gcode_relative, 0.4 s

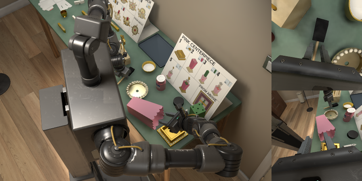R 335 51 210, -48 67 -57, 81 58 0, 45. L 221 506 14, 19 15 -97, 63 -77 0, 24. Base. Camera 91 -679 1565, 9 56 -82, 97 -24 -6

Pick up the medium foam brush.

T2 G91 G1 X-0.1 Y-0.1 Z0.0 A0.3 B-0.3 C0.0 S0.4
